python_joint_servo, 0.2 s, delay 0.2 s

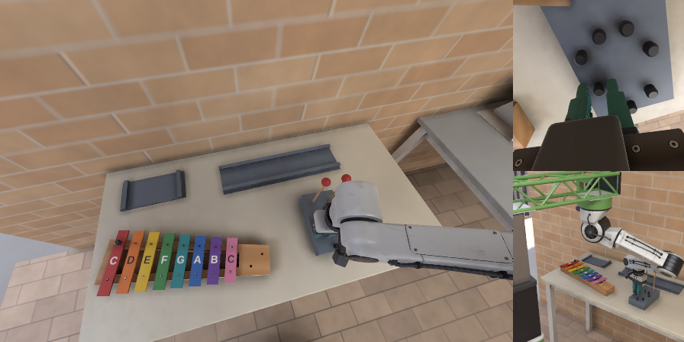R joints 60 72 -131 131 49 -74 81, 653 15 847, 0 0 -100, 6 -100 0, 22. Torso joints 518. Base. Camera 509 198 1423, 51 3 -86, 5 -100 0
arm.servo_j([1.042, 1.264, -2.283, 2.291, 0.851, -1.297, 1.406])
arm.gripper.move(0.022)
torso.move(0.518)
base.move(0.000, 0.000, 0.000)

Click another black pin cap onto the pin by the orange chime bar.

arm.servo_j([1.041, 1.251, -2.294, 2.271, 0.837, -1.288, 1.401])
arm.gripper.move(0.001)
